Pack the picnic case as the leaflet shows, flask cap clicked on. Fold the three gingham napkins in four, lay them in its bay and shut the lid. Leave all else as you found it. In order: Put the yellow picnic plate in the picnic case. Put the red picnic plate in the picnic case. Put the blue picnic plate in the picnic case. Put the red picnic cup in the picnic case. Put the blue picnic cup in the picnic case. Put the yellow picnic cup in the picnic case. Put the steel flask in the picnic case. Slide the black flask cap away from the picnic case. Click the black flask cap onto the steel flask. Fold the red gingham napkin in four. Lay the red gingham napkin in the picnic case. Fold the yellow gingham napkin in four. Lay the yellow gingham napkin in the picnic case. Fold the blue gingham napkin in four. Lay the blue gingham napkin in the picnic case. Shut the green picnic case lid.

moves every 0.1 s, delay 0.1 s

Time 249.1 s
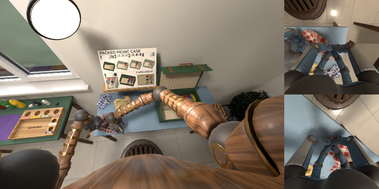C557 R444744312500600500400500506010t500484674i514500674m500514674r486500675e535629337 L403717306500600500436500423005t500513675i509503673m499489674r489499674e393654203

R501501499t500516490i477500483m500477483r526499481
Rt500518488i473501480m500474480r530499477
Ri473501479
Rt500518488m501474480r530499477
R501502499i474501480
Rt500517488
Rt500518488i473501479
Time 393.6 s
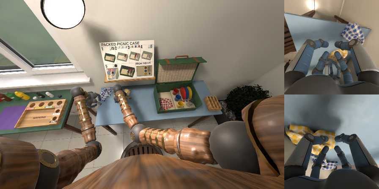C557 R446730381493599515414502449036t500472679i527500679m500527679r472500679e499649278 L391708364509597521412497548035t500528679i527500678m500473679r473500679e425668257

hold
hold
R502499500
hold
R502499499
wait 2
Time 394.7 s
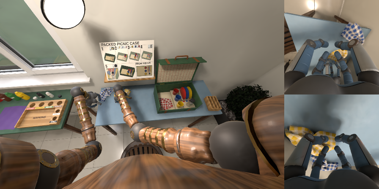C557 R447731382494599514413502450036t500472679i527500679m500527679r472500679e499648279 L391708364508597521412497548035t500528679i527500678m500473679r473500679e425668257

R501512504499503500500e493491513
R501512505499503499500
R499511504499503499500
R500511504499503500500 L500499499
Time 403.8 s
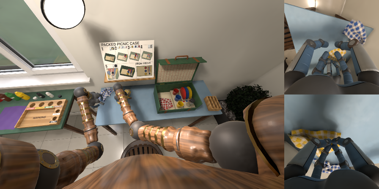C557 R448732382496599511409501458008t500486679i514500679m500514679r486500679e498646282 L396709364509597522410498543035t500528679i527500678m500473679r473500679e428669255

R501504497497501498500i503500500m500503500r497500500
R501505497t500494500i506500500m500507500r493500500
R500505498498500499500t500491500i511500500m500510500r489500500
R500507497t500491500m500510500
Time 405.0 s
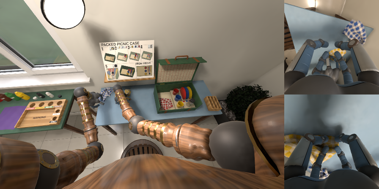C557 R447741380500600503409501458036t500472679i527500679m500528679r473500678e497642290 L396709364509597522410498543035t500528679i527500678m500473679r473500679e428669255

hold
hold
hold
R502500499
R501501499
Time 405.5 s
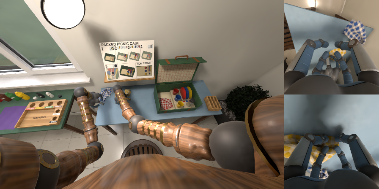C557 R447741380500600503409501458036t500472679i527500679m500528679r473500679e497642290 L396709364509597522410498543035t500528679i527500678m500473679r473500679e428669255

R501501499
R501500499
R502500499
R501501499t500501500i499500500m500499500
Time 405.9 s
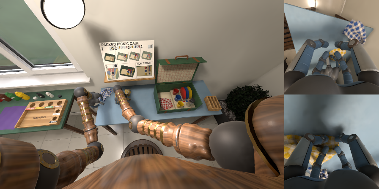C557 R447742380500600503409501458036t500472679i527500679m500528679r473500678e497642290 L396709364509597522410498543035t500528679i527500678m500473679r473500679e428669255

Rt500504498i495500498m500495498r504500498
Rt500508496i489500495m500488495r511500495
R502501499t500512494i483500491m500483491r517500491
Rr514500493
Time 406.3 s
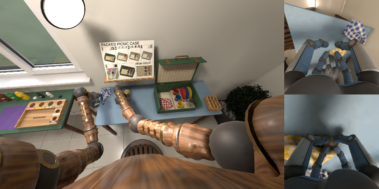C557 R447743380500600503409501458023t500478676i520500676m500520676r479500675e497642291 L396709364509597522410498543035t500528679i527500678m500473679r473500679e428669255

R501500499t500504498i493500497m500494497r507500497
R501501500t500500501i499501500m501499500r500500501
R501502500t500498502i501501502m501501502r497500503
R501502499t500497502i503501502m501503502r496500503
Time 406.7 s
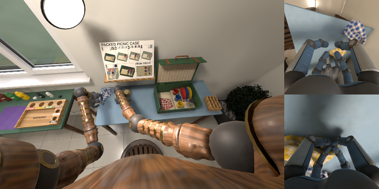C557 R447743381500600503409501458011t500483674i513499672m499514672r488500672e497642291 L396709364509597522410498543035t500528679i527500678m500473679r473500679e428669255

R501503499t500496502i504501503m500505503r495500503
Rt500496503i505500503m500505503r494500503
R501502498t500495504i506500504m500505503r495500503
R502502498
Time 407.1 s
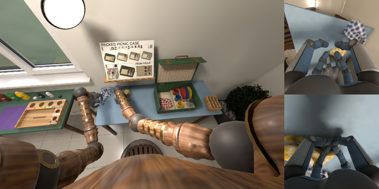C557 R447744381500600503409501458014t500483675i515500674m500517675r482500675e497642292 L396709364509597522410498543035t500528679i527500678m500473679r473500679e428669256

Rt500499501i500500501m500499500r502500499
Rr503500499
R502503498t500504499i494500497m500492497r508500496
Rt500507496i489500493m500487493r513500492
Rt500514492i480500486m500479486r522500486
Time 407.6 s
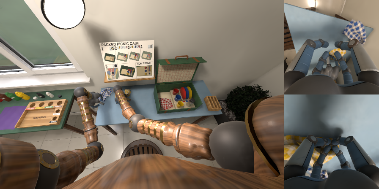C557 R447743381500600503409501458012t500484675i514500674m500515675r484500675e497642292 L396709364509597522410498543035t500528679i527500678m500473679r473500679e428669256

R501501498t500514491i478501485m501478484r522500485
R501501498t500519487i472502479m502472479r528499479
Rt500520487m503472479r529499478
R502502498t500520486i473502479
Rr529500477
hold
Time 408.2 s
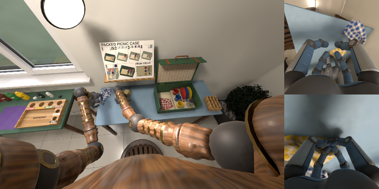C557 R447744381500600503409501458004t500487674i509498671m497511672r489501673e497642292 L396709364509597522410498543035t500528679i527500678m500473679r473500679e428669255

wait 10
R501501498
R501498498
R501495498
R502491498
R502487498
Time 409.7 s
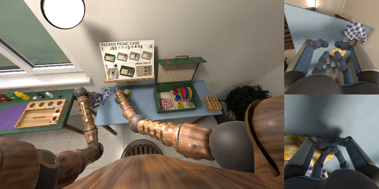C557 R447743380500600503409501458004t500487674i509498671m497511672r489501673e497642291 L396709364509597521410498543035t500528679i527500678m500473679r473500679e428669255

R501486498
R500486498501500501500
R501485498
R502486498
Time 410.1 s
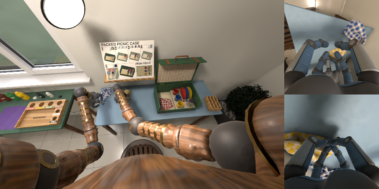C557 R447737380499600504409501458004t500487674i509497671m497511672r489501673e497644288 L396709364509597522410498543035t500528679i527500678m500473679r473500679e428669255

R501486498
R501487499501500500500
R501489499
R501492499
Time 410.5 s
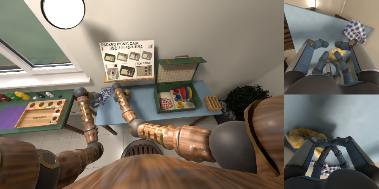C557 R447731380499600505409501458004t500487674i509497671m497511672r489501673e497645285 L396709364509597522410498543035t500528679i527500678m500473679r473500679e428669255

R501494499
hold
hold
hold
hold
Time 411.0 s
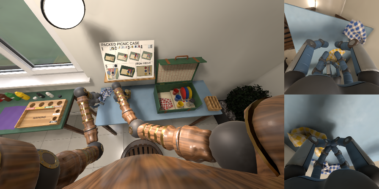C557 R447729380499600505409501458004t500487674i509497671m497511672r489501673e497645284 L396709364509597522410498543035t500528679i527500678m500473679r473500679e428669255

hold
R502499497 L502499499
R504499495 L503499499
R506498494500501500500 L504499499
R507498492 L505499499
R509499490500502501500e503505490 L506499499500499500500
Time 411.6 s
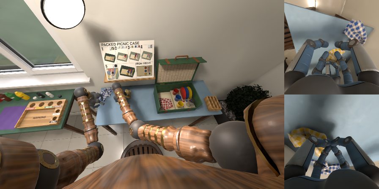C557 R448729378499600505409501459004t500487674i509497671m497511672r489501673e498646283 L397709364509597522410498543035t500528679i527500678m500473679r473500679e429669255

R510499488 L506500499
R512498486500502500500 L507500499500499500500
R513498485500502500500 L508500499
R513498485500502501500 L509500499500499500500
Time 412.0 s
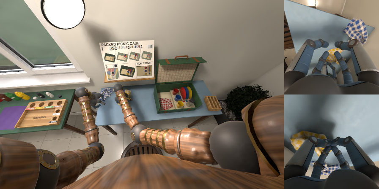C557 R452729374498600506408501461004t500487674i509497671m497511672r489500673e501650276 L399709364508597522409498542035t500528679i527500678m500473679r473500679e429669255

R512498485500502501500 L509500499
R513498484500503501500 L508500499500499500500
R513499483500504500500 L508500499500499499500
R512500484499504500500e509507488 L509500499500499499500
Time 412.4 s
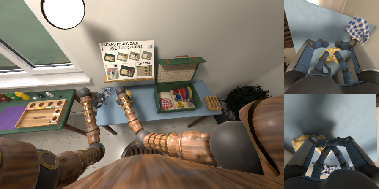C557 R457728367497600506406499465004t500487674i509497671m497511672r489500673e507656269 L403709364508597522409499541035t500528679i527500678m500473679r473500679e431669254

R512500484499504501500e509506489 L509500499
R512500484499504501500 L508500499500499500500
R513500484499505500500 L508500499500498500500
R513500484499505500500 L508500499
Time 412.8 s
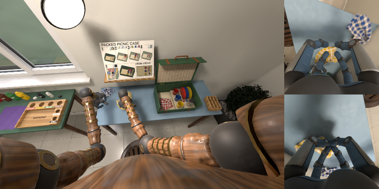C557 R462728360496600506404498471004t500487674i509498671m497511672r489500673e514660263 L406710364509597521408500540035t500528679i527500678m500473679r473500679e432670253

R512500484499505501500 L508500499500499499500
R512500484499505501500 L508500499
R512501483498505500500m503472479 L508500499500498499500
R512501483498506501500 L509500499
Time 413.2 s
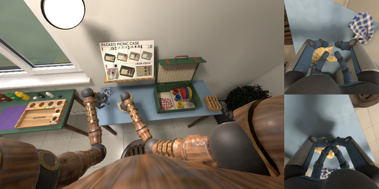C557 R467728353496600506402497478004t500487674i509497671m497510672r489500673e522664259 L409710364509597521407501538035t500528679i527500678m500473679r473500679e433670253

R511500484499506501500 L509500499501499499500
R512500484499505500500r529500477e527508500 L508500499501499499500
R513500484499505501500e532508504 L508500499500498500500
R513501485499505501500e533507505 L508500500
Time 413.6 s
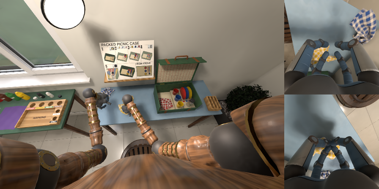C557 R472728346496600505401497487004t500487674i509497671m497510672r489500673e534668257 L412711364510597522407502536035t500528679i527500678m500473679r473500679e434670252

R512500484499505501500e532506506 L509501500500499499500
R513500483498505501500e531504505 L508501499
R513501483498505501500 L508500498500499499500
R512501484499505501500 L508500499500498499500
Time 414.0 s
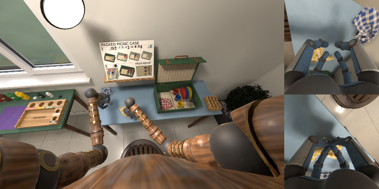C557 R477729339495600504400495495004t500487674i509497671m497510672r489500673e549670259 L415711364511597522406503534035t500528679i527500678m500473679r473500679e435670251

R511500484499505501500 L508501499
R511500486498504501500 L507500499500499500500
R510500487498504501500e516500499 L507500499500499500500
R508500489e512500498 L506500499500499499500
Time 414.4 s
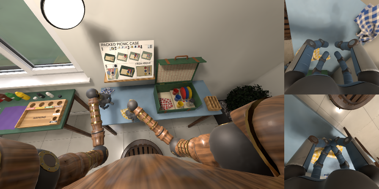C557 R481729333494600503400494502004t500487674i509497671m497510672r489500673e562671261 L418712364511597522405504532035t500528679i527500678m500473679r473500679e436670250

R507500491499503500500e511500500 L504500499
R504500493 L503500499
R504500496500501500500 L503500499
hold
